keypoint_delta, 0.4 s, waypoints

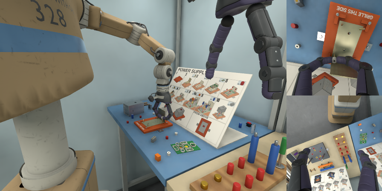R 142 41 243, 0 100 0, -6 0 100, 126, tips 0 -74 146, 0 74 147. L 87 320 695, 0 100 0, -66 0 75, 6, tips 0 12 129, 0 -11 130. Base. Camera 350, -1 27 96, 100 3 0

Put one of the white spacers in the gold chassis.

R500500500 L500506500504500494496500504t500496498i500507496 B500500500
